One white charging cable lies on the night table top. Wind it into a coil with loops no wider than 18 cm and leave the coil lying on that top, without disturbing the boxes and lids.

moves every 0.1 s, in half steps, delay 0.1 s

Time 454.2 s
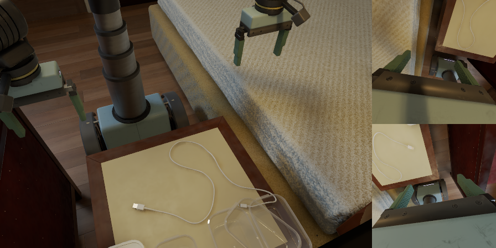C548 R431597335499600500407499465110e366544372 L548595389500600499406499465110e559543463

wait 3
Re500504500 Le500504500
R500498500e499508499 L500498500e501508499
Re500508497 Le501510499
Re500510497 Le501512499
Re500510497 Le501512499
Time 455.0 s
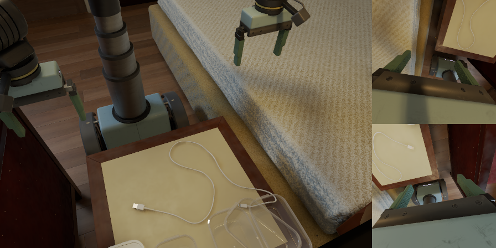C548 R431597335499600501407499464110e366545372 L548595389500600499406499465110e559545463

Re500514497 Le501516499
Re500514497 Le501516499
Re500516497 Le501518499
Re500518497 Le502520496
Re500520497 Le502524496
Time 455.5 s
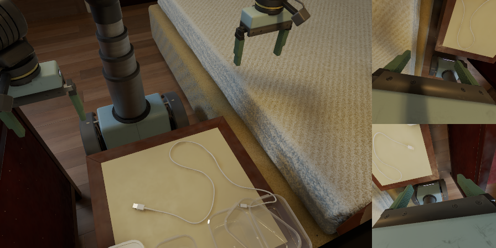C548 R431597335499600500407499464110e366549371 L548595389500600499406499465110e560549463

Re502520496 Le502524496
Re502520496 Le500524494
Re503522497 Le500526494
R501498501e503522497 Le499526493
Re503522497 Le499524493
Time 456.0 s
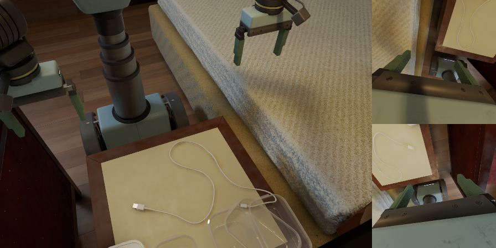C548 R431597335499600500407499465110e367554370 L547595389499600499406499465110e560556462

Re503520497 Le499524493
Re504522499 L500500500e499526493
Re504522499 Le499524493
Re504522499 Le498524491
Re504520499 Le498524491
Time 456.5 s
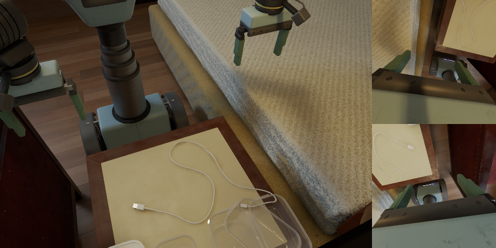C548 R431597335499600500407499465110e368560369 L548595389499600499406499465110e560563460

Re504520499 Le498522491
Re507522499 Le498524491
R499500501e507522499 Le496526490
Re507520499 Le498520491
Re507516502 L500502500e499510496
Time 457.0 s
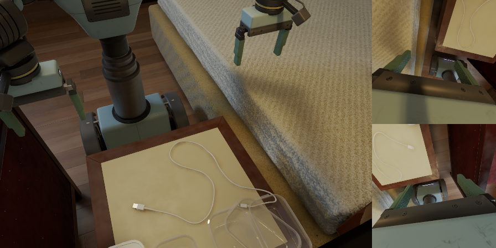C548 R431597335499600500406499465110e369566369 L547594389499600499406499465110e559569457

Re508518500 Le499506499
Re508518500 Le497506497
Re508516500 Le496504498
Re510516502 Le496506498
R500502500e507514502 Le496506498
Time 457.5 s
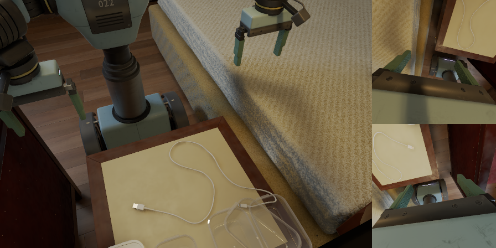C548 R431597335499600500406499465110e372571369 L547595389499600499406499465110e559571456

Re504506502 Le496504498
Re501502501 L500502500e497500500
Re501502501 Le497502500
R500502500
Re501502501 Le499502499
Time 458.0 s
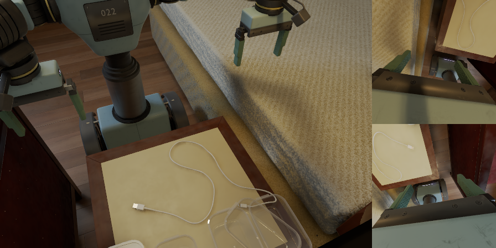C548 R431597335499600500406499465110e373573370 L547595389499600499406499465110e558572456

hold
hold
hold
hold
hold
R510516496503516500495e504494502 L516512499500490500486e502498509
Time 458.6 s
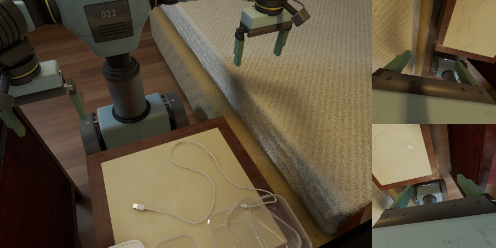C548 R431597335499600500406499465110e373573370 L547595389500600499406499465110e557573456

R520532492506536500486e511488503 L532526503500480500460e508494517
R532544490506552500500e520486504 L552540504500468500463e512490525
R537552487508562500491e528488504 L564548504500460500460e510490526
R540554485508568500500e537502501 L569554504501458499465e508502517
R543554482507568499491e540518499 L565552503501460499467e505514512
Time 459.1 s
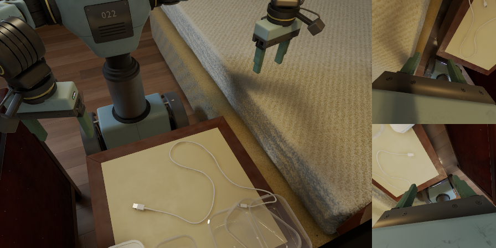C548 R437606333500600506400500500087e377570371 L558602389500600500416500445062e559571461

R543554482507566496500 L551540502500468500500
R545554483507566496491 L537528501500476500500
R545554483506568495500 L520514501
R545554483506568495491 L506504500500496500500
R542556483506568492500
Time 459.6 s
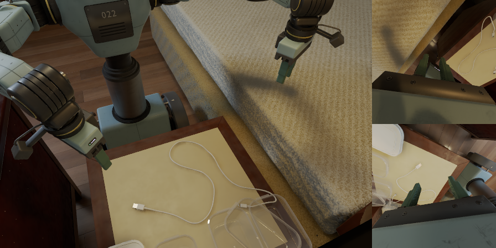C548 R449621328507599510420500560069e388577371 L570612390500600500433500425029e560574462

R540556482505568493491
R538556482503568492500
R536558483503568492491
R530562483502568493500
R526562487500566492494
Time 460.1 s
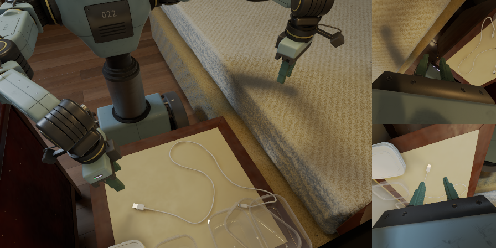C548 R460636324520598506473500596042e394585371 L570612390500600500434500425029e560574462

R517556489499558493500
R507546493499546493500
R504526496499526496500
hold
hold
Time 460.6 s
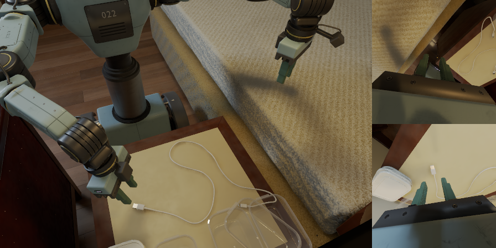C548 R464650321525597495519500598036e392592371 L570612390500600500434500425029e560574462

hold
R501516499500500500500
R506534497500502500500
R510550496
R513558496500502500500
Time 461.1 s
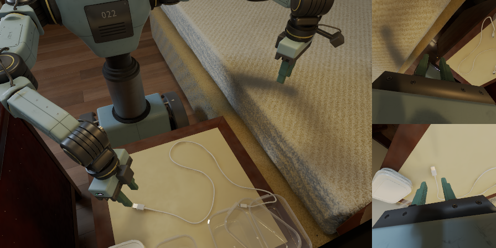C548 R464653321525597494520500598036e393594372 L570612390500600500434500425029e560574462

R514562495
R514558495500502500500
R511546498
R510532499
R504520499
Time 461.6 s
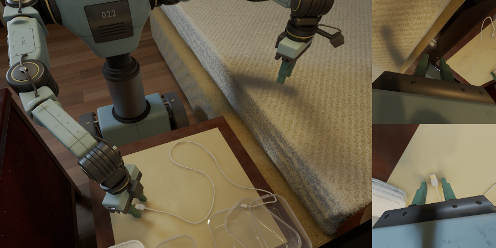C548 R468668320525597494522500598036e403602376 L570612390500600500434500425029e560574462

R506520500500500500464
hold
hold
hold
hold
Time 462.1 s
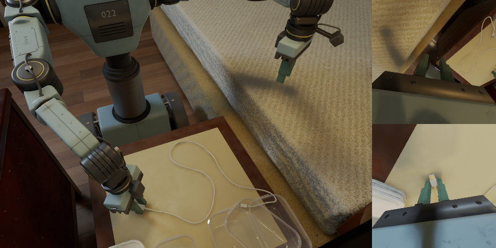C548 R468668320525597495521500598015e405602376 L570612390500600500434500425029e560574462

hold
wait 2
R499500499499500499500
R497476500496500496500
R500440503490502493500
R505410509483502488500
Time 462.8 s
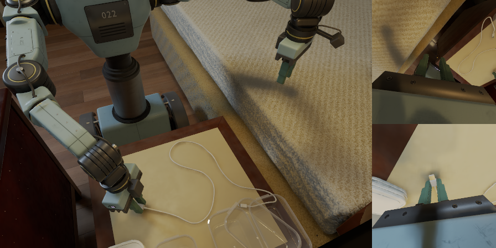C548 R468665320527596492522502598015e400601375 L570612390500600500434500425029e560574462

R512404510479498486500
R517408512476492486500
R521420514479476492500
R519434512482460501500
R521440511481452506500
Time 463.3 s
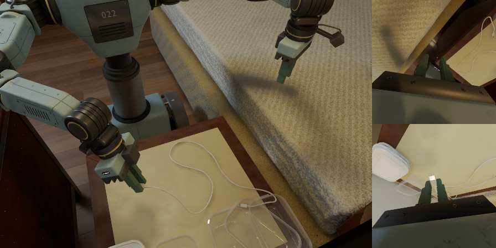C548 R472641323538590478511519598015e385590370 L570612390500600500434500425029e560574462

R519438512481450509500
R519436512480452511500
R519436512481452512500
R519436509480450513500
R518436511477450513500
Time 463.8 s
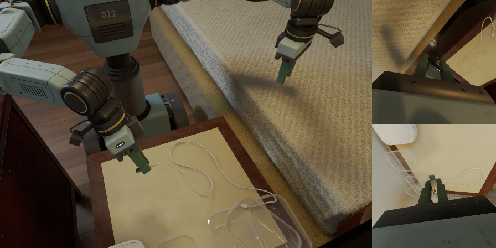C548 R477624326539590480464535587015e388581370 L570612390500600500434500425029e560574462

R515434511475450515500
R515432511475450515500
R514432509477448516500
R511432509475448517500
R511434509475450517500
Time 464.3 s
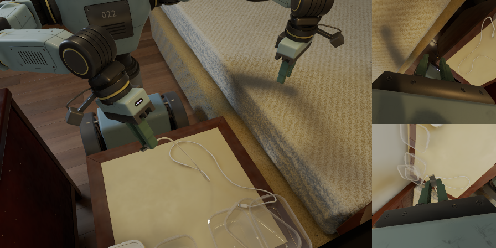C548 R481605329536591478424542550015e395571373 L570612390500600500434500425029e560574462

R512436510475450517500
R512438510475450517500
R514442509475450517500
R515448511475452515500
R519456512475454515500
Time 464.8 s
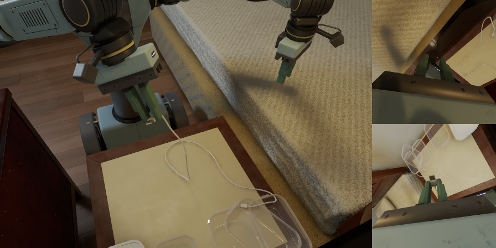C548 R485588331533591474406534499015e403561378 L570612390500600500434500425029e560574462

R522468512475454515500
R525478512478456515500
R517490509487474509500
hold
R500500500499498499500
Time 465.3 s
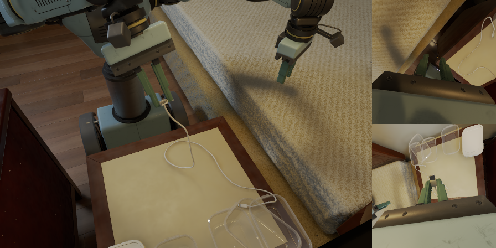C548 R490582334533589470409521463015e409557383 L570612390500600500434500425029e560574462

hold
hold
hold
R503502500499498501500
R518510508491482505500
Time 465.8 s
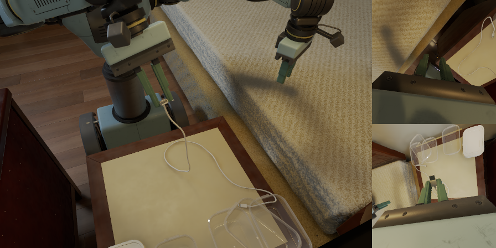C548 R490582334534589469410521462015e408557382 L570612390500600500434500425029e560574462

R538520517484466509500
R547536525483460511500
R551550529484462509500
R550558530488466508500
R547562533491468508500
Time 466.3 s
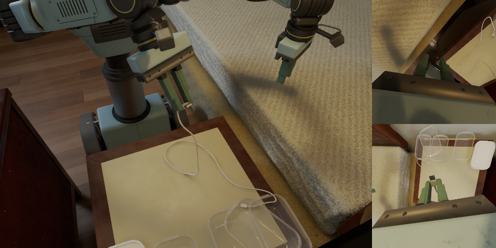C548 R501591340536588469425507434015e413561384 L570612390500600500434500425029e560574462

R541562538493470507500
R536560545493472507500
R529556549494474508500
R523554558495476507500
R516550564497476508500
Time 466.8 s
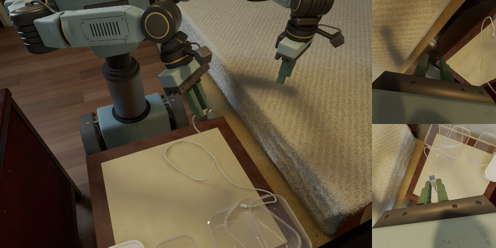C548 R511607352537589473445497416015e418568384 L570612390500600500434500425029e560574462

R509548568498476510500
R497548571502478511500
R485548569505480514500
R472550561506482519500
R462554554508486523500
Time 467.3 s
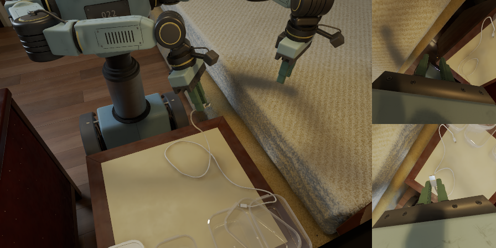C548 R510621371533593481465493407015e418573383 L570612390500600500434500425029e560574462

R450558538510490526500
R440558520509494527500
R435558500508498523500
R438556483506502519500
R445554467502508514500
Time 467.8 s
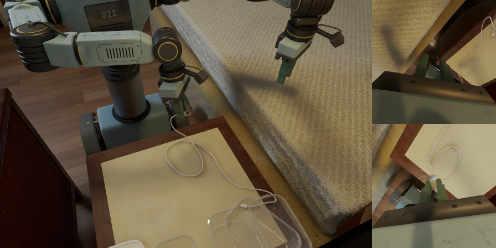C548 R495636377512599490472494404015e415578380 L570612390500600500434500425029e560574462

R452552457500510508500
R462552448497514503500
R478554441496516498500
R501554442496518496500
R516556444496520493500
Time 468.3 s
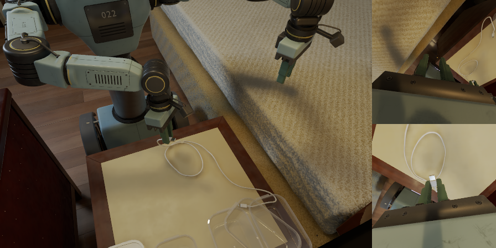C548 R485651363507599488461491408015e408585376 L570612390500600500434500425029e560574462

R527556450499522490500
R533552456502522490500
R528540466500518492500
R521528478500512494500
R510514488502506496500
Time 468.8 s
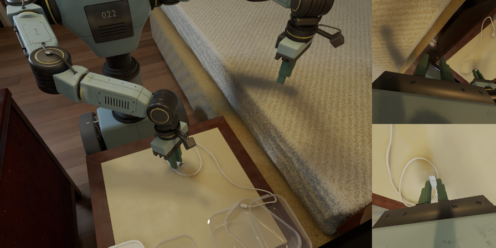C548 R492664352511598486444495417015e415595381 L570612390500600500434500425029e560574462

R506504497500502497500
R500500500
hold
R500500500500500500513
R500500500
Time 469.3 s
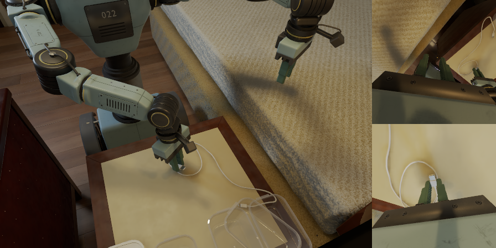C548 R493665351512598486443496418016e417596382 L570612390500600500434500425029e560574462

hold
hold
R500496500 L499502499
R497480500 L492508486497500497500
R491458502 L483518470496500496500
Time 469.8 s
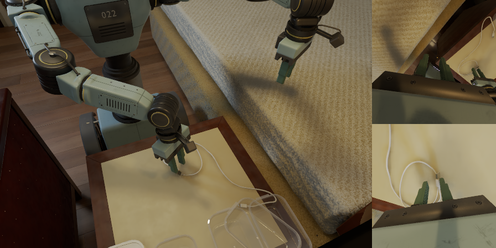C548 R493665351512598486443496418028e417596382 L570612389500600500434500425029e560574462

R477438505501500501500 L469526449495500494500
R461428508503500503494 L463532436492500491500
R441426513503500503500 L456534423491500490500
R426430520506500503496 L454534417491500490500
R414438519507500505500 L452536416491500490500e461506438
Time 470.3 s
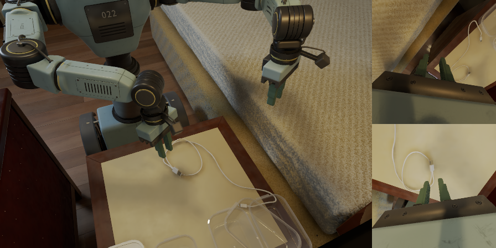C548 R482647354511599488443496418018e406586375 L560620373507600494434500425029e556576453

R410444520505500506496 L452534416489500488500e457504439
R406448522505498506500e413458485 L452534416489500488500
R403452522508498506496e413462491 L451536415489500488500
R403456522508500506500 L452536416489500488500
R401456523507500507500 L452538416489500488500
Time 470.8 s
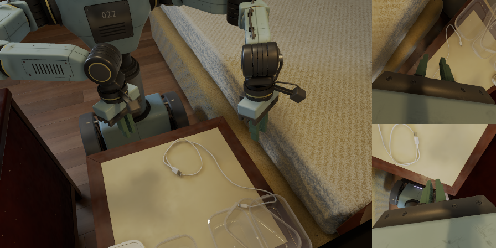C548 R457632359507600493443498418009e382575370 L547630350518597485434500425029e543579435

R401456523505500506500 L454542417491500490500
R406456522505500506491 L456548420491502490500
R417460519507500505500 L464548435491502490500
R431464517507500505500 L474548448492500491500
R441468513504500504500 L480548461493500493500
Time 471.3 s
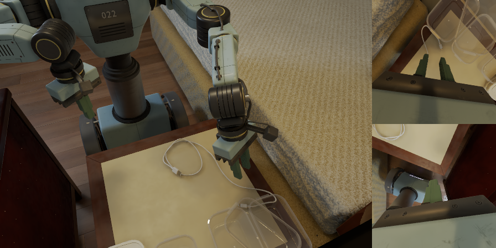C548 R433621365503600498443500418000e359570372 L536642330526594477433500425029e520587419

R450472511504500504500 L487548474493500493500
R467478509 L496536487495500494500
R484488504 L500518494
hold
hold
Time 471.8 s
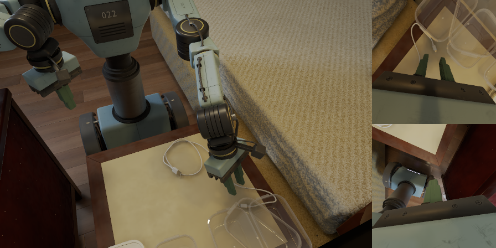C548 R424615367500600500444500417000e350568375 L533651325531591473433500425029e505594414

hold
hold
L506508497493500493500
L509516498485502484500
L508524500482504481500
R500500500 L506526497480504478500e546502520
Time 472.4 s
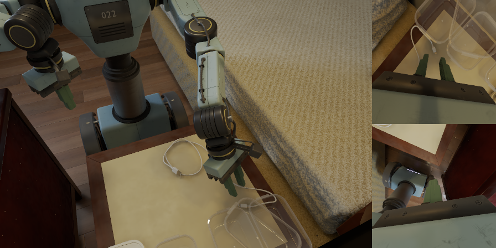C548 R424615367500600500443500418000e350568375 L534652325536588468433500426029e514594416

L510530493478504476500
L516534491477504478500
L518538487478504479500
L523540481481504482500
L525538477488502487500
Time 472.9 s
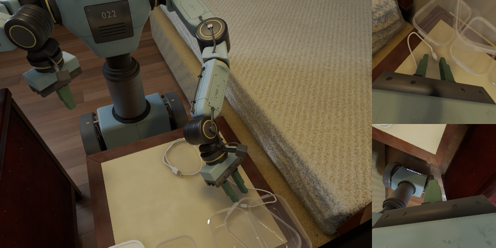C548 R424615367500600500443500418000e350568375 L537661323551570451430500428029e521598420

L521530478
L516522488
L503502497
hold
hold
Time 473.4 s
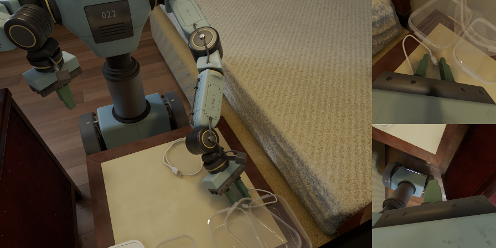C548 R424615367500600500443500418000e350568375 L540665319554564446430500429028e516604419

hold
hold
hold
L509500498
L514500495500500500500
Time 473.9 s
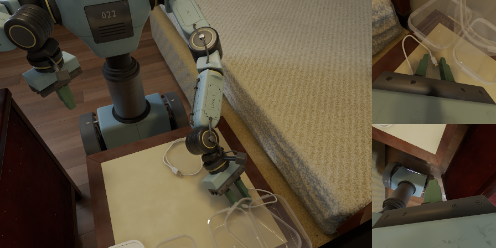C548 R424615367500600500443500418000e350568375 L540665319554564446429500429029e516604419

L513500499
L510500505
L507500513
L506502519
L503502521
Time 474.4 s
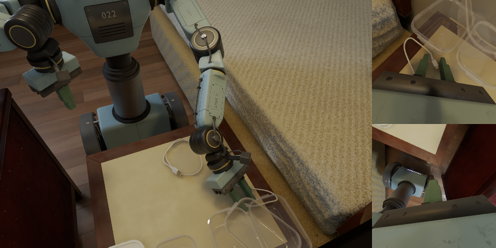C548 R424615367500600500443500418000e350568375 L543665320554564446429500429029e518604420

L502502520
L501502513
hold
hold
L499502501500500500472
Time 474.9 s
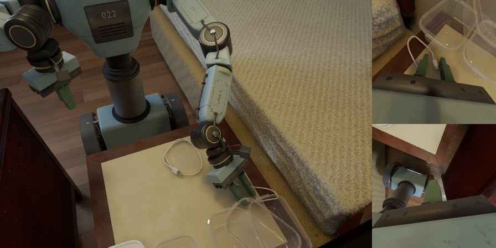C548 R424615367500600500443500418000e350568375 L544665323554564446429500429028e524602422

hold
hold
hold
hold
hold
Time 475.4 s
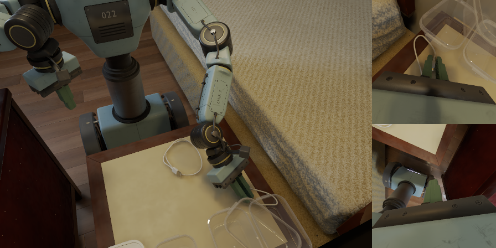C548 R424615367500600500443500418000e350568375 L543665324554564446429500429010e524602422

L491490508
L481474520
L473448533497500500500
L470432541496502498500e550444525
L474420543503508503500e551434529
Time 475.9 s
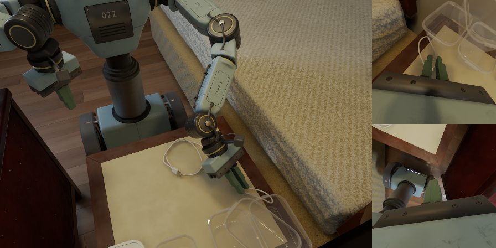C548 R424615367500600500443500418000e350568375 L539658329554563445429499429011e530597425

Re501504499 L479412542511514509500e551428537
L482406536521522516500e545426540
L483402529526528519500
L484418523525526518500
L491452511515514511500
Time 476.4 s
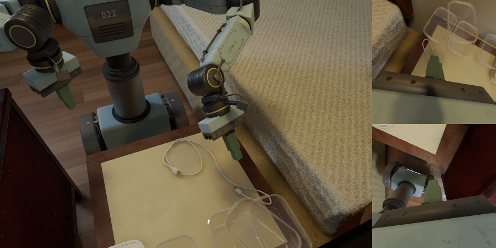C548 R424615367500600500443500418000e350569375 L533634339537576447418500443000e543578435

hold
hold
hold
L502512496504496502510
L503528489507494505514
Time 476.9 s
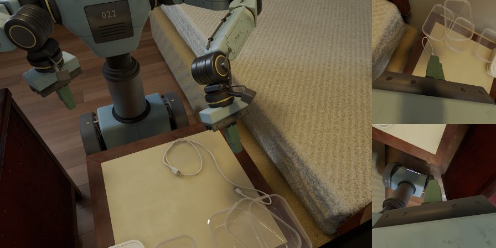C548 R424615367500600500443500418000e350569375 L533630340532580449416500446000e544575436

L505542479511490509500
L505550476515486511511
L504558480515484511500
L502562490514486512505
L501554499512488510500
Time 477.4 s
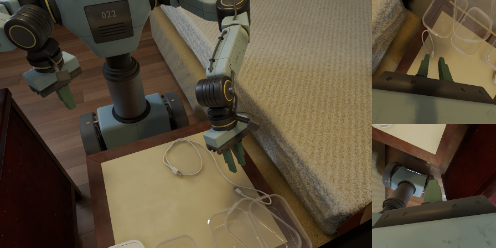C548 R424615367500600500443500418000e350569375 L534643335530588463422500437028e536582428

L499540501510490507500
L499520501
hold
L500500500
hold
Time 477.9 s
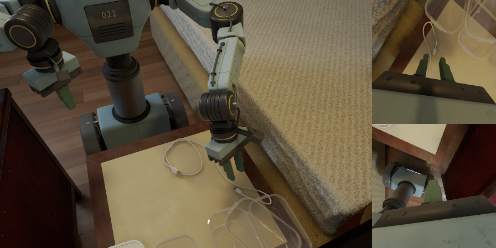C548 R424615367500600500443500418000e350569375 L534651335528591470426500433028e531588425

L499502499499500499500
L500512497493500493500
L502526493484500485500e508502506
L505538487478500482500
L506544483481500482500
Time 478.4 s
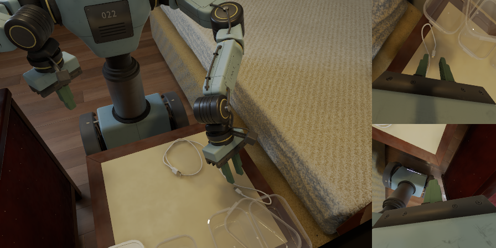C548 R424615367500600500443500418000e350569375 L534654334534586463426500433028e532588425

L511548479485500487500
L515544478490500493500
L516534482
L513524488499500499500
L506512495
